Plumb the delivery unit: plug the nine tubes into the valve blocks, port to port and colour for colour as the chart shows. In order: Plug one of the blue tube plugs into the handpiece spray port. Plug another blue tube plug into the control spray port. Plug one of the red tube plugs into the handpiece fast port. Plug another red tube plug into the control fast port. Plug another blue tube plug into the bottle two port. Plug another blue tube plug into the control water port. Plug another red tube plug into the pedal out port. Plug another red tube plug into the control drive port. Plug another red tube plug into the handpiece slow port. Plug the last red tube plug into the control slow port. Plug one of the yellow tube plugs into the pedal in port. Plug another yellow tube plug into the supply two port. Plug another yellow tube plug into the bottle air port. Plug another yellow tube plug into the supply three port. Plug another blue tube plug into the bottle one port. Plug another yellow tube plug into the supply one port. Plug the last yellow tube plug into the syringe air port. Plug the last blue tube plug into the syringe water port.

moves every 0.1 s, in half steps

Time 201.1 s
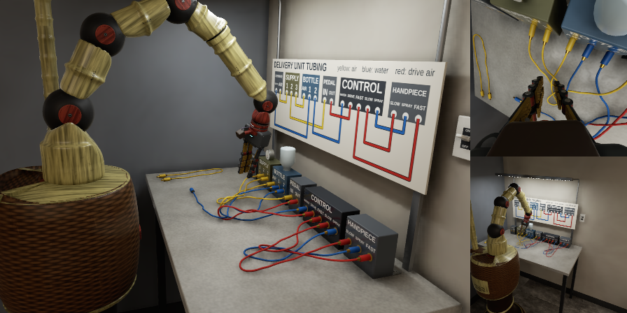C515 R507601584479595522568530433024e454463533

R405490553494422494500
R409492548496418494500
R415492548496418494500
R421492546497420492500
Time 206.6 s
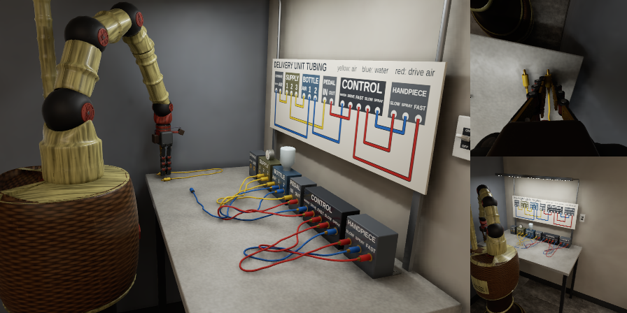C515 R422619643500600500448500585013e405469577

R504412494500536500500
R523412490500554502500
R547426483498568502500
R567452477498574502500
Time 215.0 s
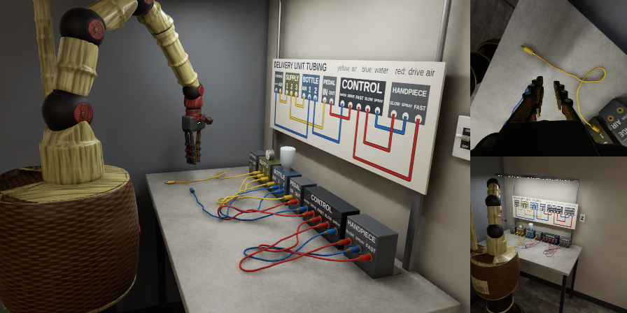C515 R456601620501600500551500586024e418455557

R436504496498424502500
R434504497500424500500
R430506497500426500500
R421510493500428500500
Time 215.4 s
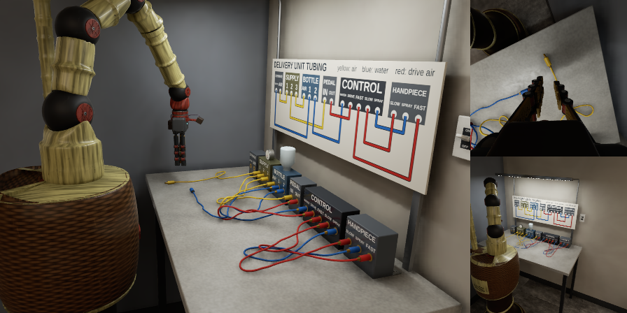C515 R442603619500600499497501600024e412454557

R423510495500438500500
R434510497500456502500
R456506497500474502500
R480502497
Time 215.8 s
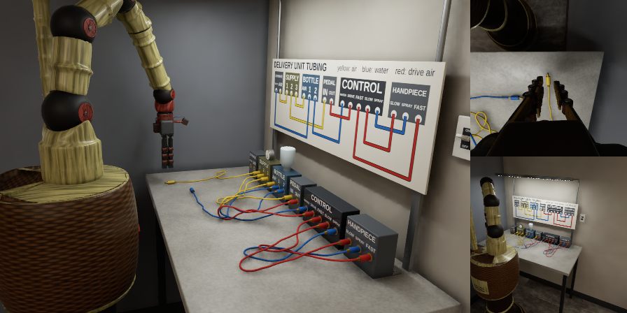C515 R428605619501600499463501593024e406453558

hold
hold
R510512499
R518528503502498500500
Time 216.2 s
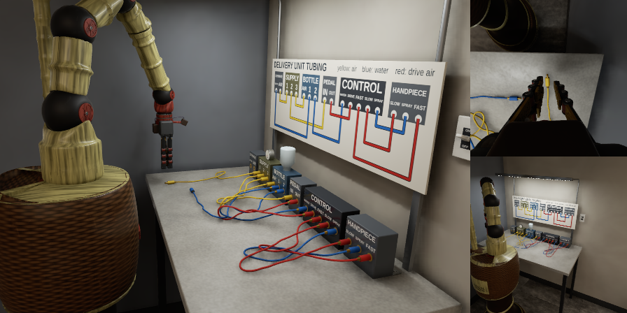C515 R429606619500600500463501593024e406454559

R526548504
R526556506502498502500
R518554503
R510544499502498500500
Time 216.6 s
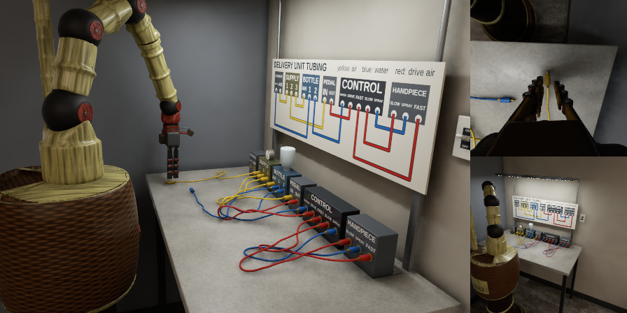C515 R434618621499600500461500592024e412462565

R502532498
R498522498
R498508498
hold
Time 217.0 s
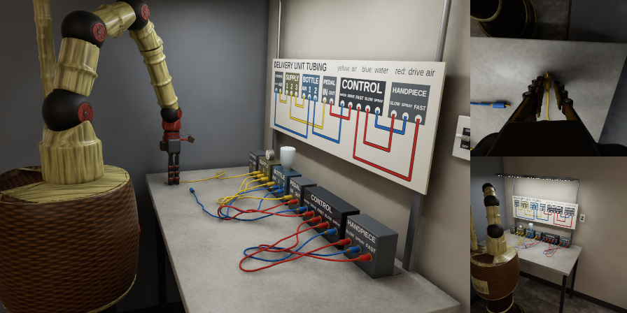C515 R434624621499600500461499592024e413466568

R500496498
R500496498500500500476
hold
hold
hold
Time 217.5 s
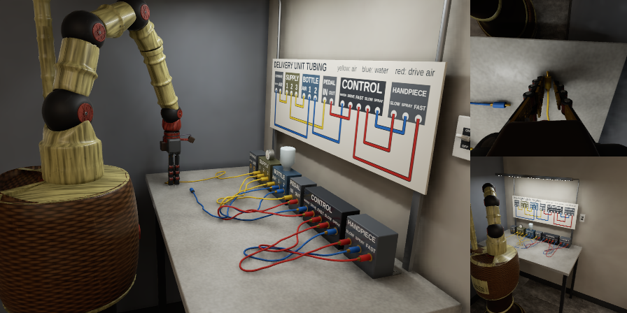C515 R434624621499600500461499592019e413466568

hold
hold
hold
hold
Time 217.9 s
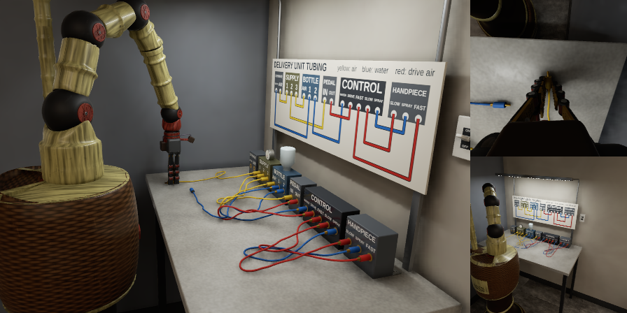C515 R434624621499600500461499592013e413466568

hold
hold
R498498498500500500515
hold
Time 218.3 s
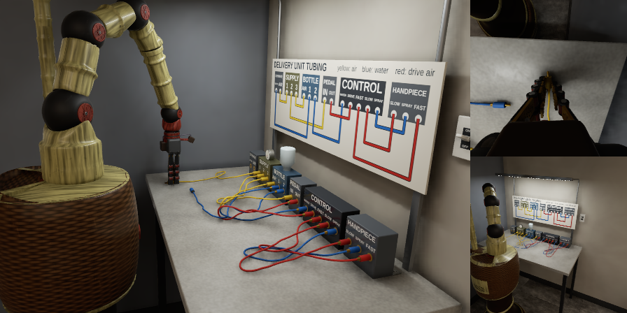C515 R434624621499600500461499592013e413466568

hold
hold
hold
hold
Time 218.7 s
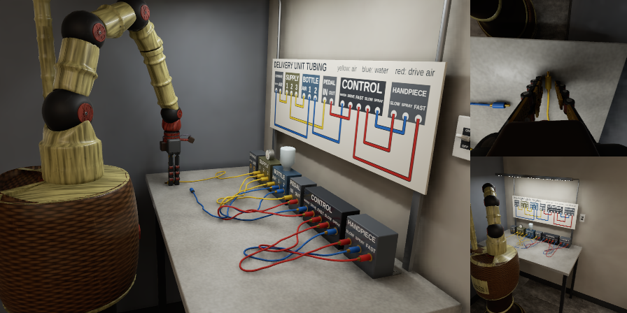C515 R434624621499600500461499592028e413466568

hold
hold
R502498498500504500500
R504498498500506500471
R504498498
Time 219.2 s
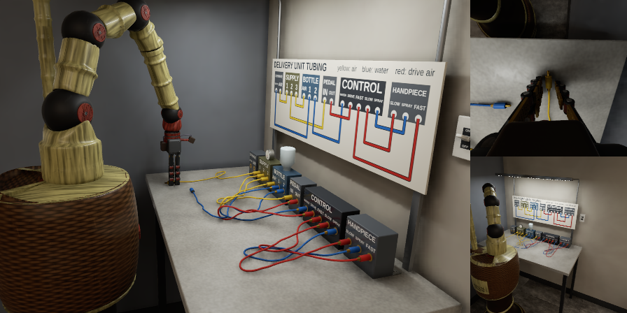C515 R435624621499600500463500593028e414466568

hold
hold
hold
hold
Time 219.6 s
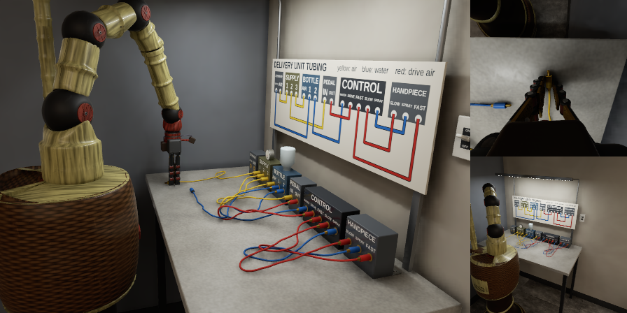C515 R435624621499600500463500593014e414466568

hold
hold
hold
hold
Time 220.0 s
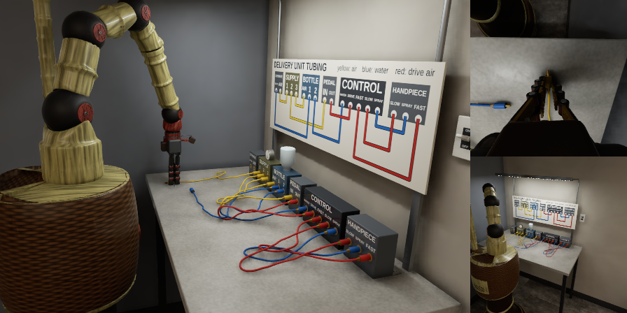C515 R435624621499600500463500593013e414466568

hold
hold
R498476498
R498452498500504498500
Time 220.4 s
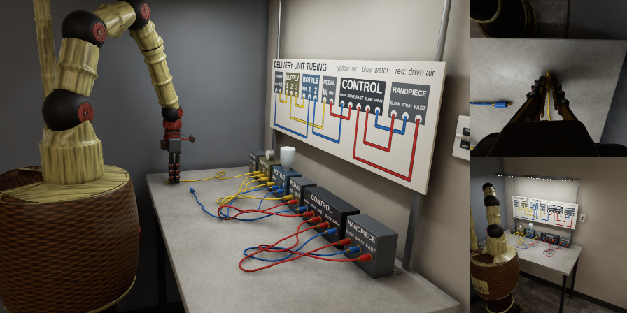C515 R435621621499600500463499593013e413465568

R500424498500522500500
R504412496500542500500
R520416501500560502500
R538432503498570502500
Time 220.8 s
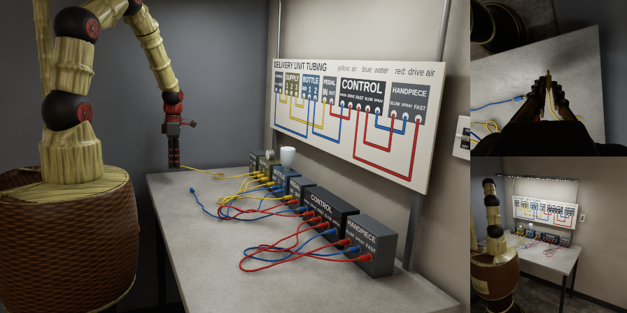C515 R438605621499600501497499600013e411455559

R555456508498576502500
R563476512498578500500
R563490510498578500500
R561492508500576500500
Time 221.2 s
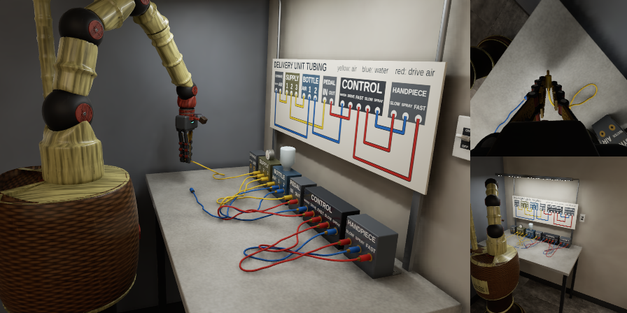C515 R451601624498600500551501586013e416456559

R559492506500576500500
R557494506500576500500
R555494508500576500500
R555494510500578498500
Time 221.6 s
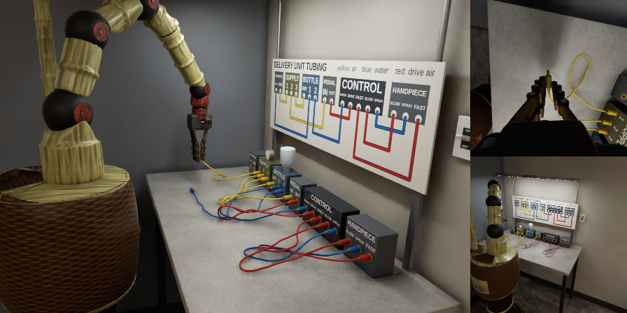C515 R463600626498600501589501545013e422458560

R555494508500578498500
R555494506502576500500
R557494508502576500500
R559494510500576500500
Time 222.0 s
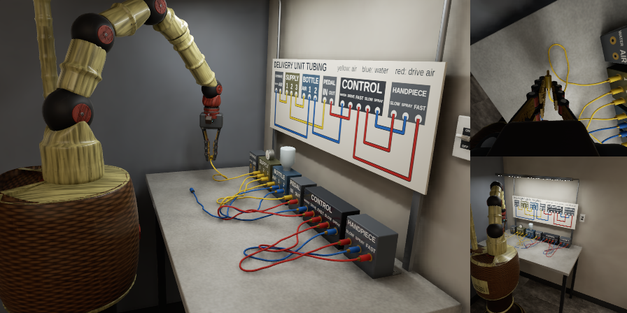C515 R475600629499600502599501490013e428462561

R557496508500576500500
R559494508500578498500
R563494510500578498500
R567498509500576498500
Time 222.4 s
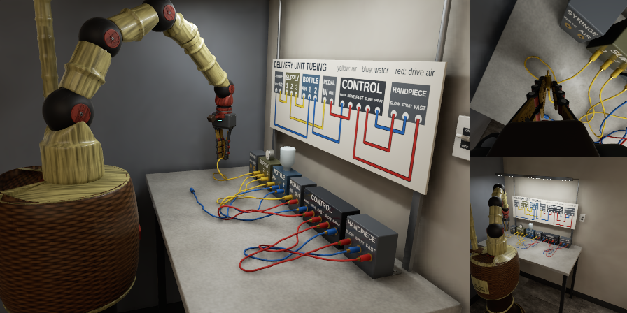C515 R489600631500600501578501438013e435466563

R571508511500576500500
R573518513502574498500
R563536512502562498500
R547546511502546498500
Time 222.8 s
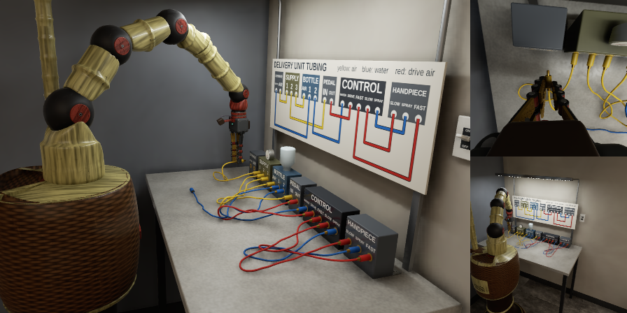C515 R503606634500600501539501408013e444476567

R531546508500524498500
R522536506502508498500
R518524505
R514514501
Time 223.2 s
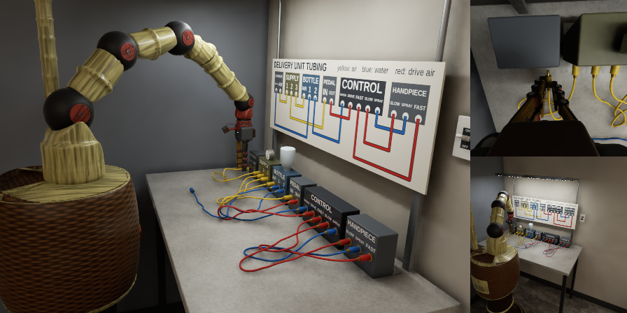C515 R508614636501600501532501405013e448484570

R508504501
hold
hold
hold
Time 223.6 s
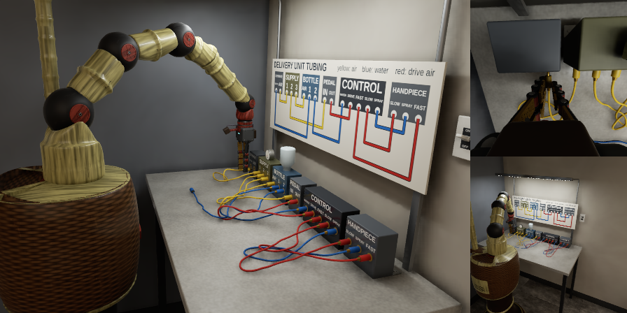C515 R509614637501600501533501406013e449485570

hold
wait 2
R504494502498500500500
R508492505
R512490505
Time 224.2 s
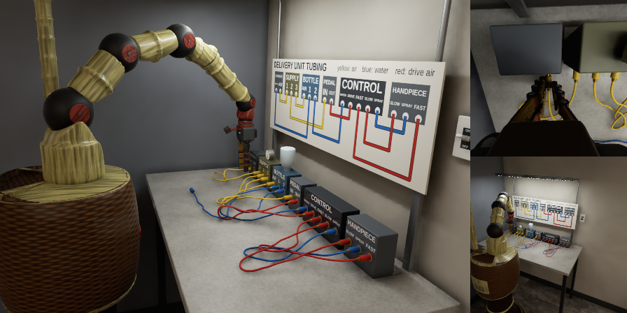C515 R510614637501600500533500406013e450487571

R514492503500500498500
R514492503
R516494503
R524492504
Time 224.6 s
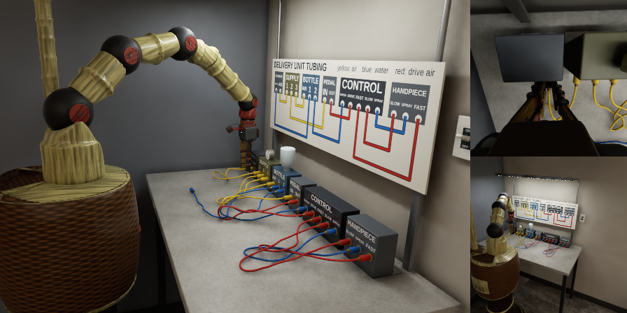C515 R513614638501600500533499406013e451489572

R526492506
R522494504
hold
R504494500
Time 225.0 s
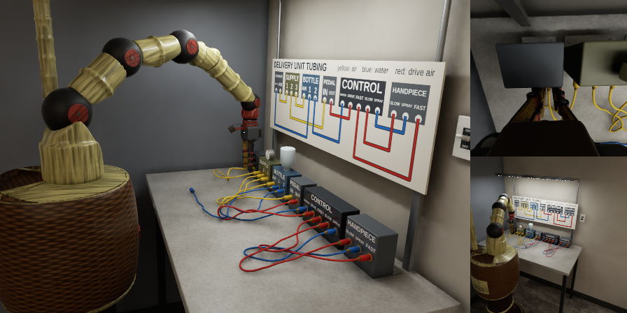C515 R514614639500600499533499406012e452491572

R496494496
R494494494
hold
R496494494
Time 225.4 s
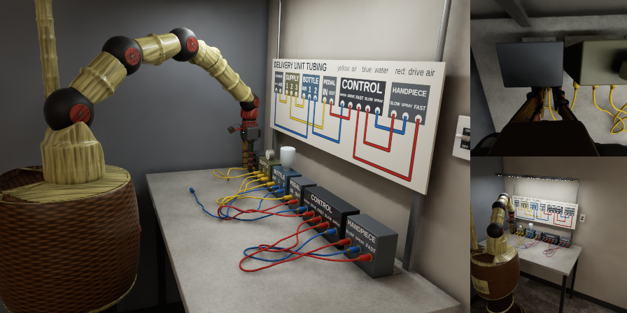C515 R514614639502600500533500406012e451489572

hold
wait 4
R498494496500500500511
hold
hold
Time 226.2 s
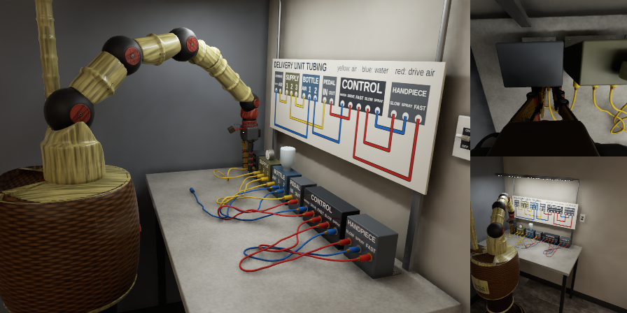C515 R514614639502600500533500406012e451489572

R498490496
R494476494
R487460493
R473448488
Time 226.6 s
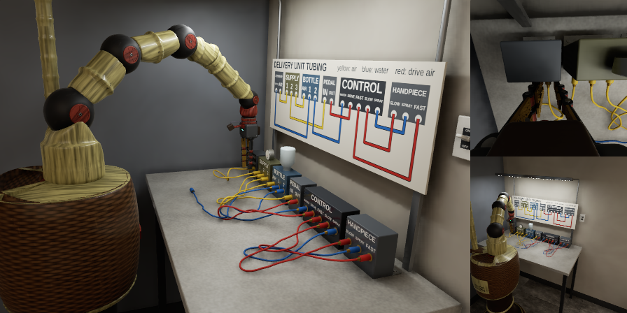C515 R513610638502600500533500406024e450486571

R455442481500496500500
R434456466500478500500
R420474451498458502500
R416488444498442502500
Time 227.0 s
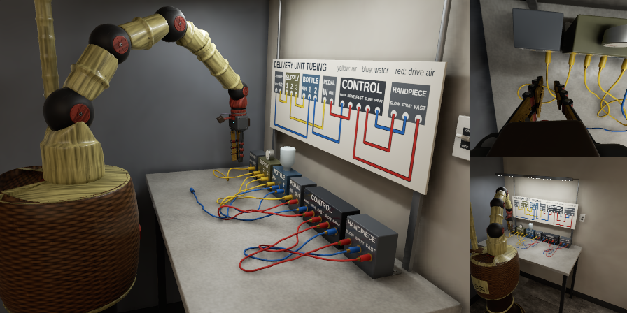C515 R500601632502600501547500412024e442472565

R420492445498432502500
R424496447498428502500
R428496449498428502500
R430498451498428502500
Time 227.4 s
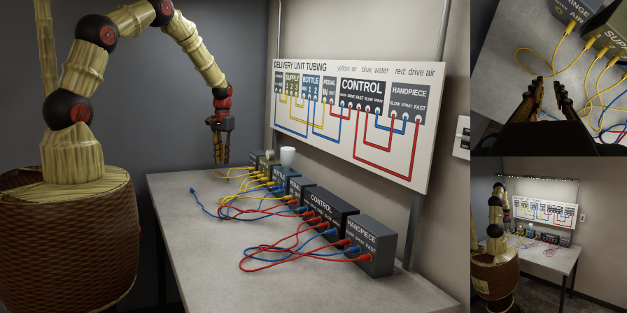C515 R484601621501600501585500447024e433462558

R430500451498428502500
R428504451498428500500
R426506449498428500500
R422508445498432502500
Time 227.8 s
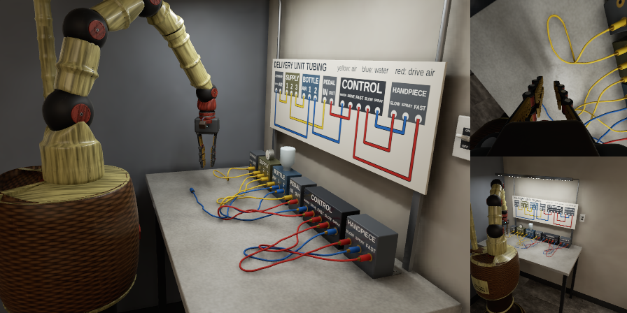C515 R469602611501600500600499497024e425456553

R424510447498440502500
R437510454498458500500
R453508465500476500500
R473504480500490502500
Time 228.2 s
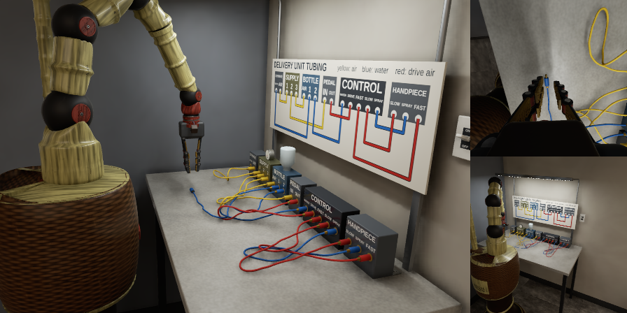C515 R456605601501600500596499530024e419452548

hold
hold
R500496498500500500500
R500496498
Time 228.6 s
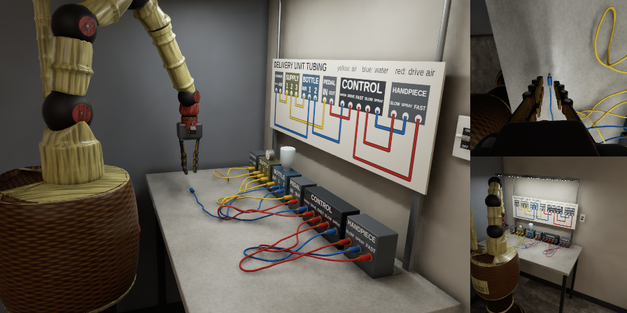C515 R455605601500600500595500531024e418452548

R500498496
R503512488
R507528479500498500500
R510546471
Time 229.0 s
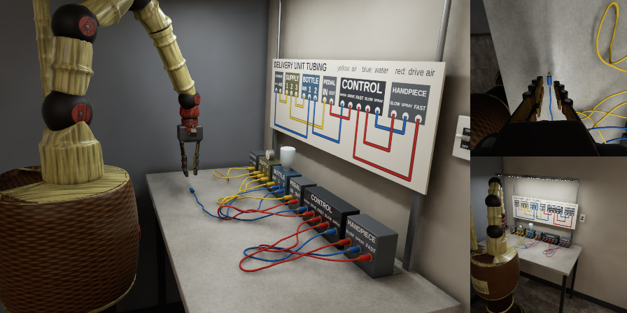C515 R456608599500600500595500531024e420453549

R512556469500496500500
R508554475
R505544488
R500532494
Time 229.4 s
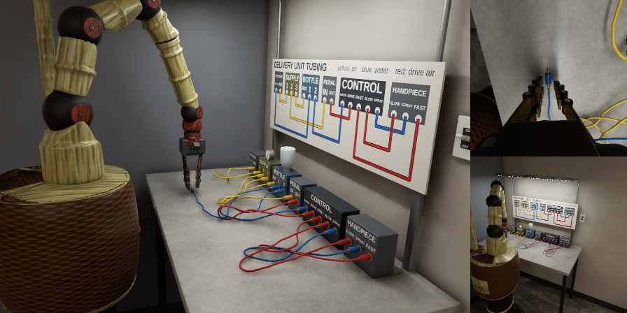C515 R458620594499600499594501533024e426460553

R498522496
R498510498
hold
R500496498
